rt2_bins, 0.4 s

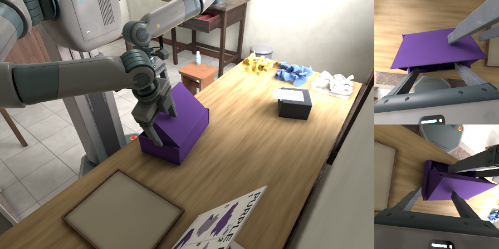R 572 -203 131, -4 34 -94, -11 93 35, 101. L 481 -108 123, 20 3 -98, 11 -99 0, 119. Base. Camera 950 -649 617, -43 64 -63, 85 53 -4

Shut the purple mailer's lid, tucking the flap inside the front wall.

0 126 128 126 128 127 126 55 126 127 126 128 128 126 18 128 128 128
